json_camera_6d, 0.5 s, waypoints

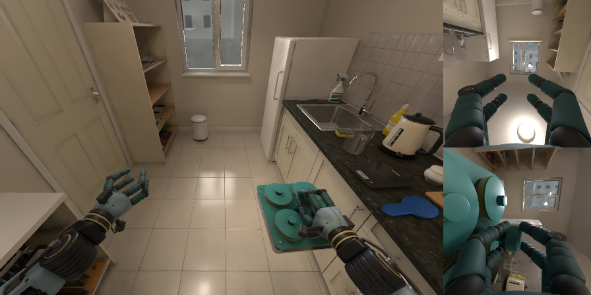R 258 147 525, -16 -44 88, -3 -89 -45, 11, tips 19 -16 131, 19 11 130, -19 11 129, -19 -18 131. L -259 90 517, 17 -56 81, -98 -10 14, 34, tips 19 25 131, 19 -25 131, -19 -25 131, -19 25 131. Base. Head 0 34. Camera 1111, 0 -82 -57
{"right": {"position": [0.258, 0.147, 0.525], "rotation": [-0.988, 0.093, -0.127, -0.026, -0.892, -0.451], "gripper": 0.011, "thumb": [0.019, -0.016, 0.131], "index": [0.019, 0.011, 0.130], "middle": [-0.019, 0.011, 0.129], "ring": [-0.019, -0.018, 0.131]}, "left": {"position": [-0.259, 0.090, 0.517], "rotation": [0.000, 0.826, 0.564, -0.985, -0.099, 0.144], "gripper": 0.034, "thumb": [0.019, 0.025, 0.131], "index": [0.019, -0.025, 0.131], "middle": [-0.019, -0.025, 0.131], "ring": [-0.019, 0.025, 0.131]}, "base": [0.000, 0.000, 0.000], "head": [0.001, 0.602]}

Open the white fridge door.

{"right": {"position": [0.257, 0.145, 0.522], "rotation": [-0.988, 0.093, -0.127, -0.025, -0.890, -0.455], "gripper": 0.000, "thumb": [0.019, 0.012, 0.116], "index": [0.019, -0.024, 0.105], "middle": [-0.019, -0.023, 0.105], "ring": [-0.019, 0.023, 0.104]}, "left": {"position": [-0.260, 0.090, 0.516], "rotation": [0.001, 0.825, 0.565, -0.985, -0.098, 0.144], "gripper": 0.034, "thumb": [0.019, 0.025, 0.131], "index": [0.019, -0.026, 0.131], "middle": [-0.019, -0.026, 0.131], "ring": [-0.019, 0.025, 0.131]}, "base": [0.003, 0.000, 0.000], "head": [0.002, 0.602]}
